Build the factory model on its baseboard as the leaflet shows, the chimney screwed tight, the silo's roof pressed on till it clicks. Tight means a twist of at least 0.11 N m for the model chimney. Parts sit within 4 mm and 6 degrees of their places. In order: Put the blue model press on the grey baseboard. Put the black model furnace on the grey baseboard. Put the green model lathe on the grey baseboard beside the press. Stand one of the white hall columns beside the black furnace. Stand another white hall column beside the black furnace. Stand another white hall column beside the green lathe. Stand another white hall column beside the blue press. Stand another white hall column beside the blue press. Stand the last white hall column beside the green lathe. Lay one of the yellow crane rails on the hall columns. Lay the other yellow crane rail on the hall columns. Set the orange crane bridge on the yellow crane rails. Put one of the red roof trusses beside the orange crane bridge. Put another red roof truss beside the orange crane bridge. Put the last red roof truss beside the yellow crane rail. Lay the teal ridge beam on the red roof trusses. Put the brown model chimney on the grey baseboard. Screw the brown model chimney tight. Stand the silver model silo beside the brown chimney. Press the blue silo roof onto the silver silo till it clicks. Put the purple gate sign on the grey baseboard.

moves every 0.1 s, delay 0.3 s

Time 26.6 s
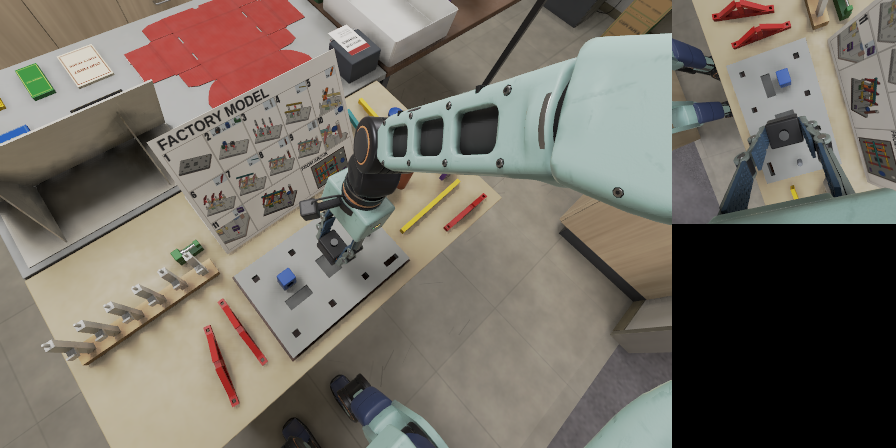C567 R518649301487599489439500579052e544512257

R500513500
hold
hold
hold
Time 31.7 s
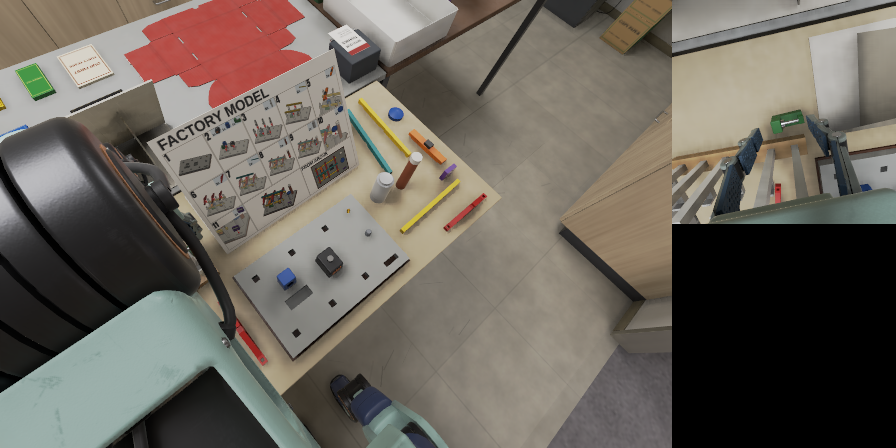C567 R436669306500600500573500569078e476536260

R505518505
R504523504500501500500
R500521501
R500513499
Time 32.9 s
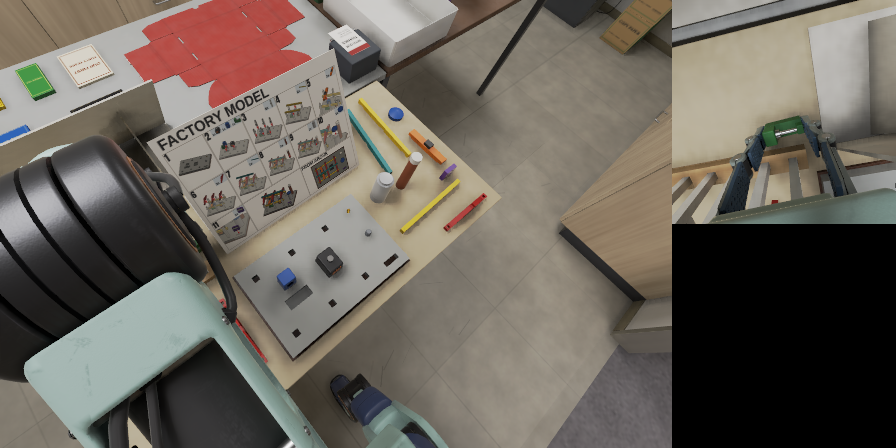C567 R437678308500600500574500568060e475543263

R500499500500500500490
R500492500
R500485500
R500481500
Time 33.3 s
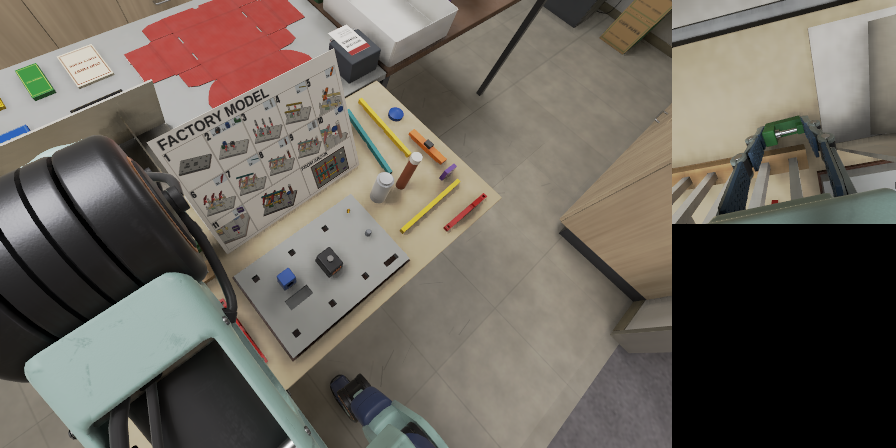C567 R437678308500600500574500568059e475543263

R500482500
R500490500
R500497500
hold
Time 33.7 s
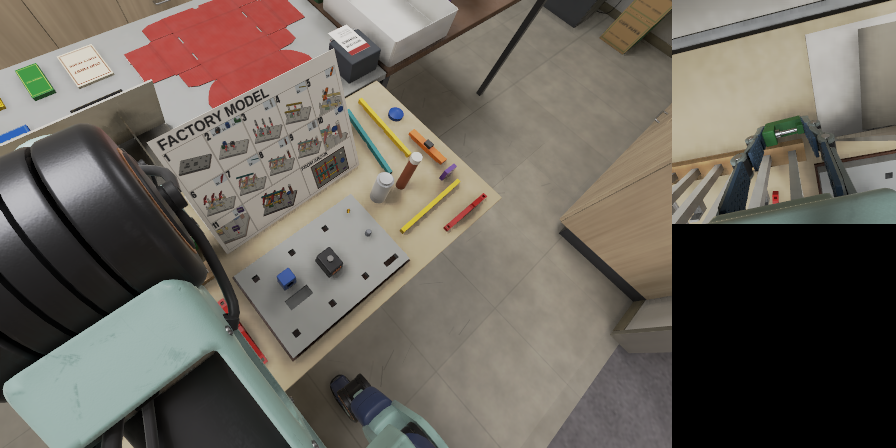C567 R437672308500600500574500568059e476539262

hold
R500489500
R500476500
R503458500
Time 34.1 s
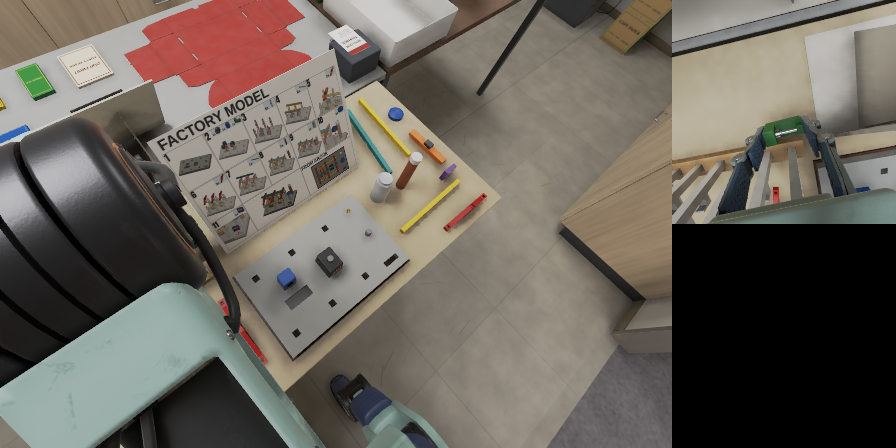C567 R437670308500600500574500568059e476537261

R509446500
R521442501
R534449501499501500500
R549466501
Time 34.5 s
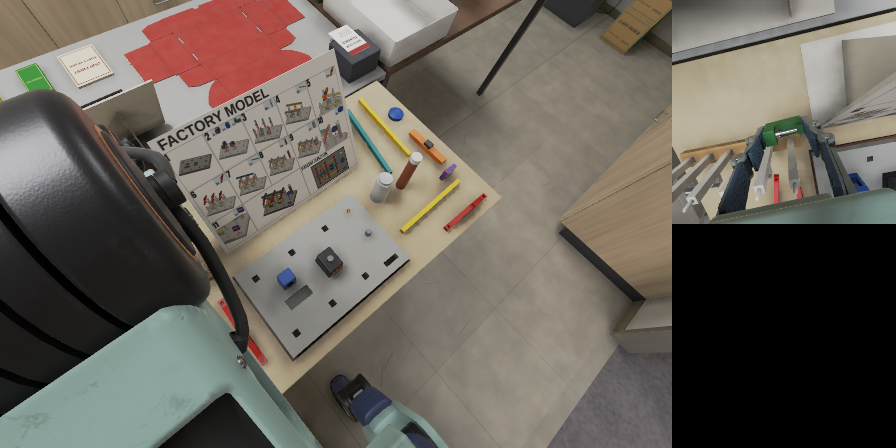C567 R438657308500600501574500568059e479530258

R559484500499501499500
R563495494499502499500
R562499486
R558500475500502499500
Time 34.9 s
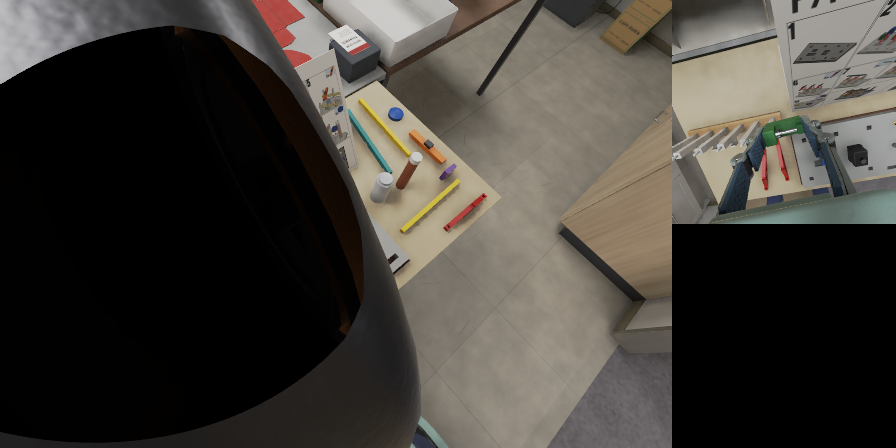C567 R455639308499600500574500567059e491515252

R554501467
R547507462499501499500
R542516460499502499500
R532531467
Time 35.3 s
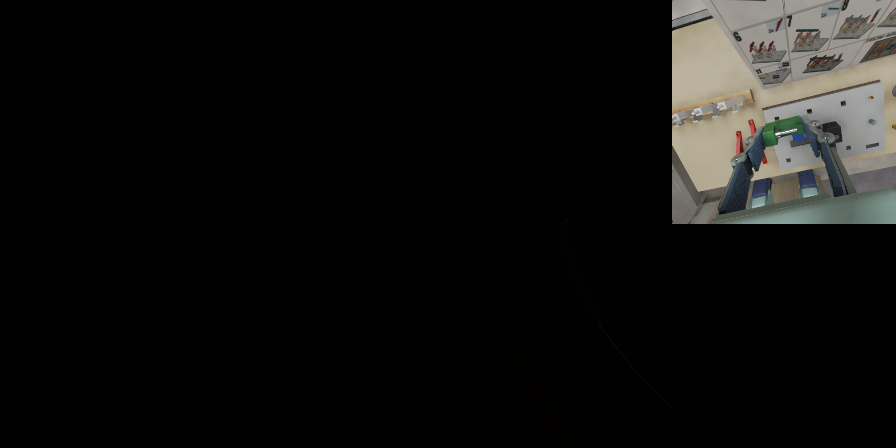C567 R481638300500600501576500565059e505505247

R521543478
R513551487
R507551493
R503541496
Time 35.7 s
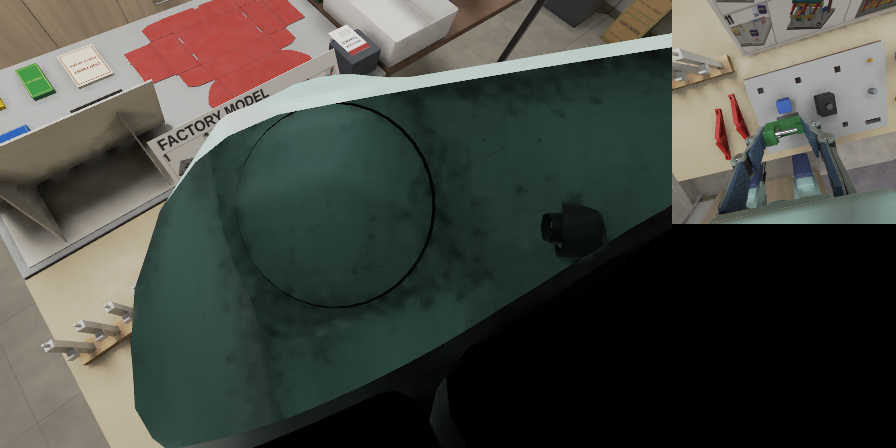C567 R497648285500600500577500563059e511501242

R500528499
R500514500
hold
hold
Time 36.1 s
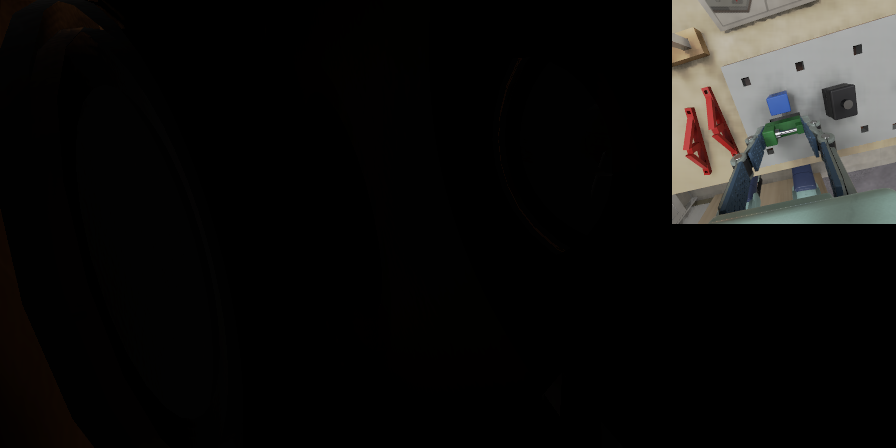C567 R500668282500600499577500564059e508513258

hold
hold
R502501500
R504503499501501501500
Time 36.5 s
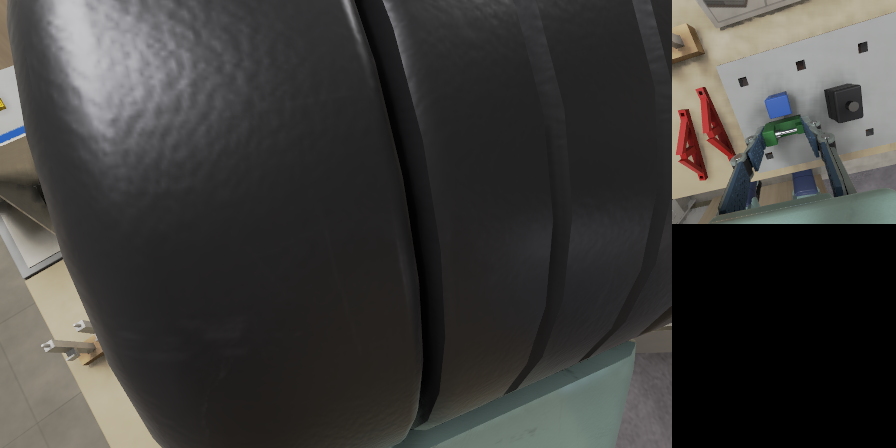C567 R500670282500600500577500564059e507516260

R503504499
R501504500
R500505500
R500506500
R500506500
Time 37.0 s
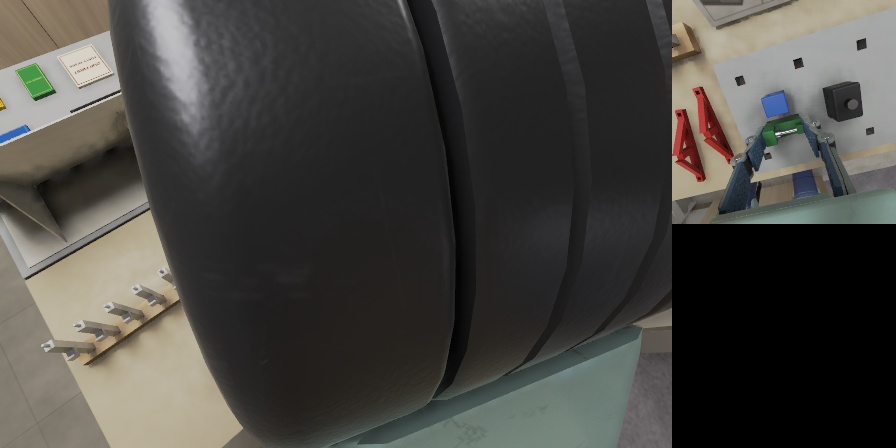C567 R501671282499600501578500563059e508516261

R500505500
R500504500
hold
hold
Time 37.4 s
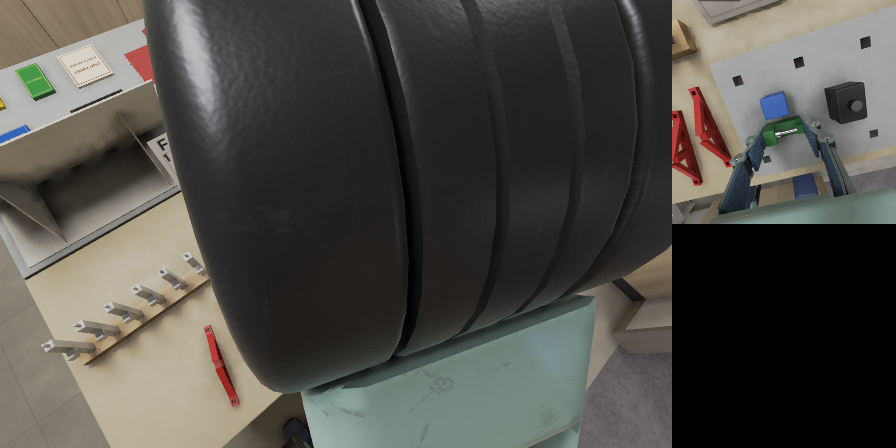C567 R501673282499600501578500563059e507518263

hold
hold
R500501500500500500514
R500501500500500500511
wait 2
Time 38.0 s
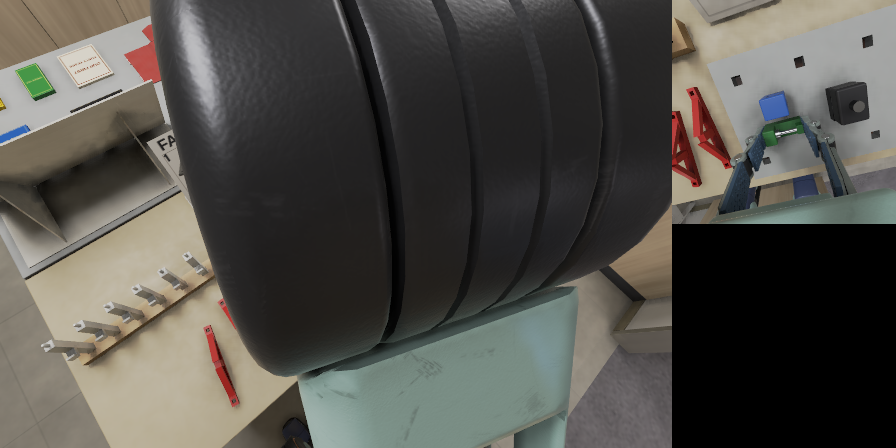C567 R501674282499600500578500563059e507519263

R500494499
R500484500
R498469500500501500500
R495452502500504500500
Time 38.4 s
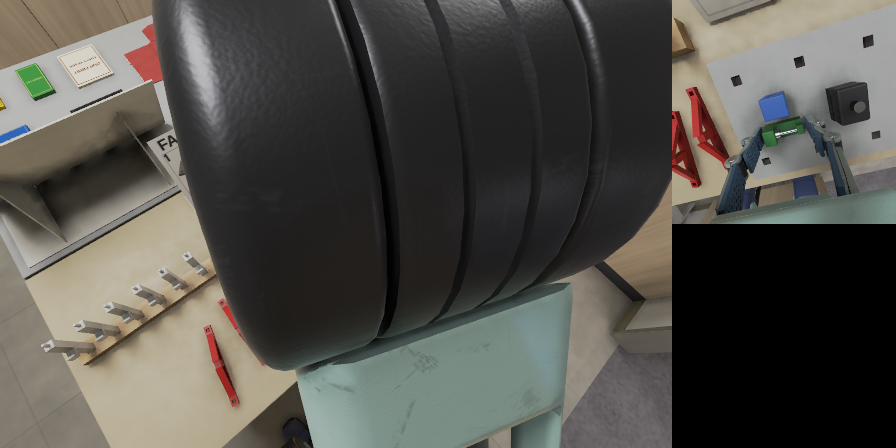C567 R501674282499600500578500563070e507519264

R485447504500512500468
R471452507500523500500
R459464510499532500500
R453478512499538500500
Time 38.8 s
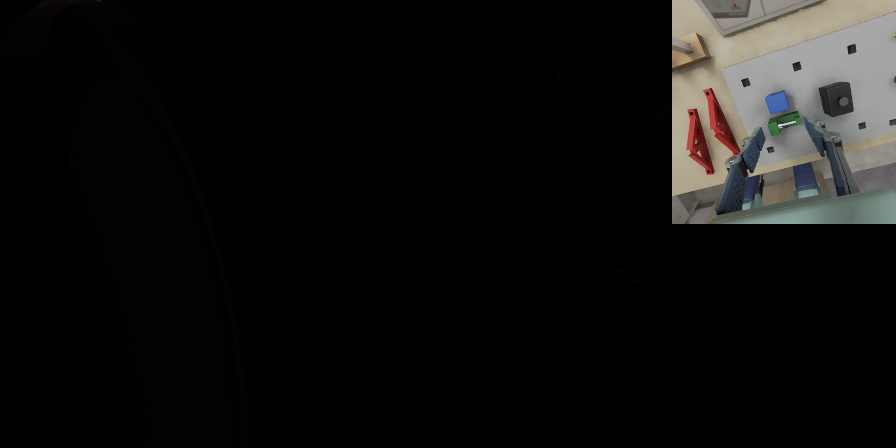C567 R500661282499600501579500561070e509509253

R451487513499540500500
R450491512499540500500
R450491512499540500500
R451491512500540500500
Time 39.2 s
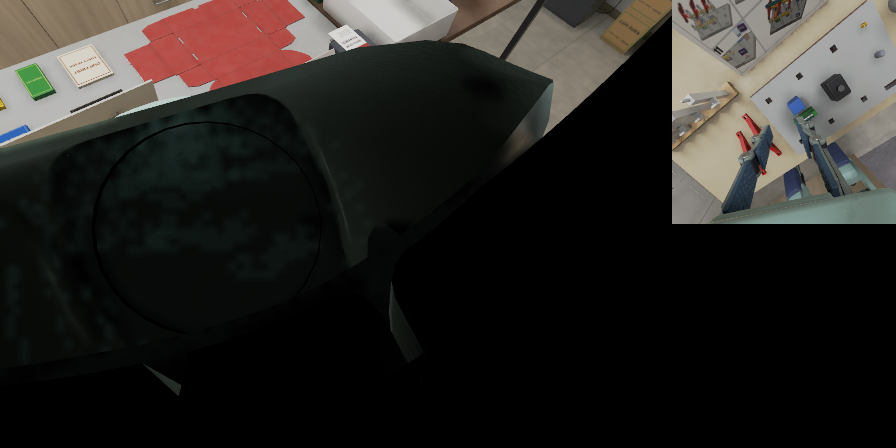C567 R485645286500600501598500521038e502502240

R452490513500540500500
R452490512500541501500
R461497510500533501500
R476507506500520500500
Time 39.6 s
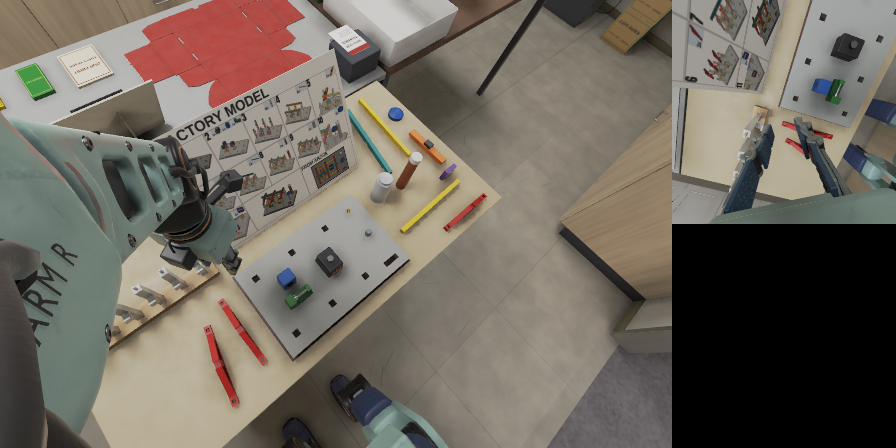C567 R464641291500600500592499462038e487507237

R489511503501509500500
R497506501501503501500
hold
hold
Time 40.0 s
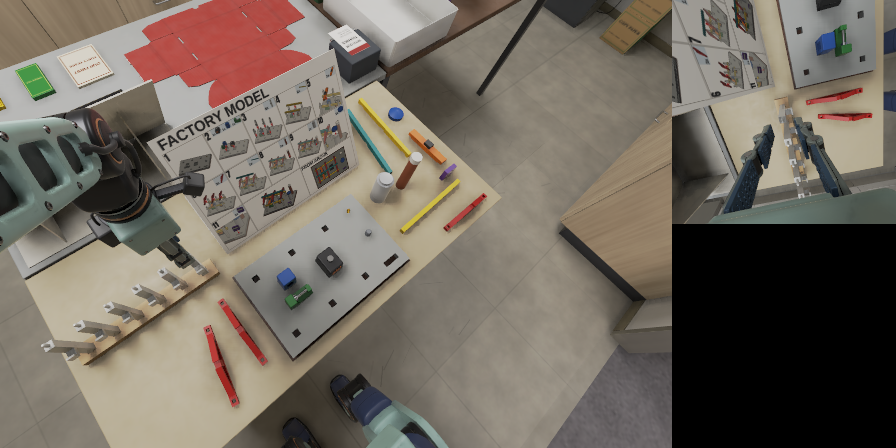C567 R447640295501600499564499423038e476514236

hold
hold
R505507502500498500500
R509514504500497500500
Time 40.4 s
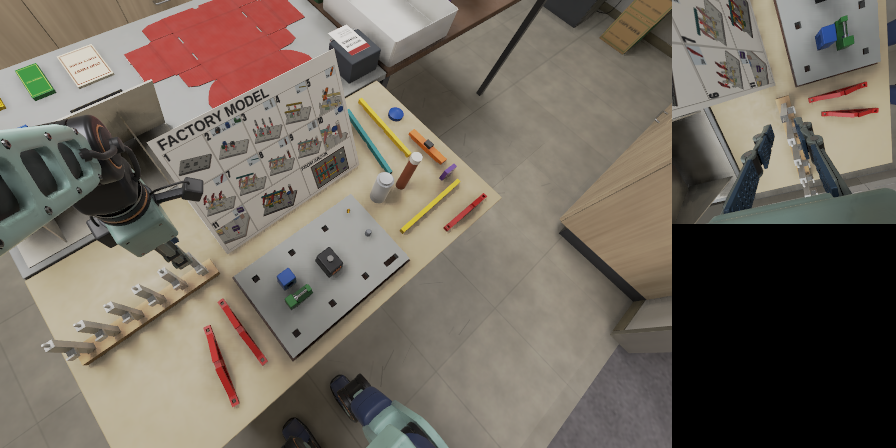C567 R446641296500600500562500422038e475514236

R507523503
R502529501
R500529500
R500523500
